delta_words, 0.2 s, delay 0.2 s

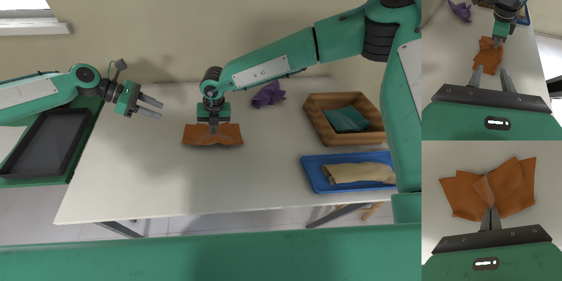R 10 511 431, 0 100 0, 100 0 2, 2. L -174 410 434, 81 58 5, 7 0 -100, 41. Head -3 53. Camera 572, 0 80 60, 100 0 0

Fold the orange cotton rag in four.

R right 3 down 14 near 43 tipaway 0 close 1 L right 0
